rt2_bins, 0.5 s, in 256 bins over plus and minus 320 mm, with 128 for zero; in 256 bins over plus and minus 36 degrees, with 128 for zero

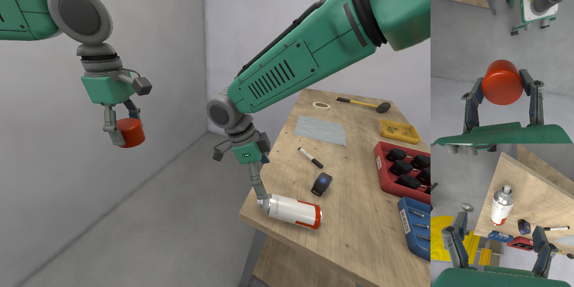R 440 -69 1043, -7 -50 -87, 99 -15 0, 110. L 422 272 1163, 0 0 -100, -100 0 0, 63. Base. Camera 130 17 1367, 80 12 -59, 15 -99 0

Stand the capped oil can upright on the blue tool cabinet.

0 127 112 103 127 128 126 36 128 128 128 128 128 128 123 128 128 128
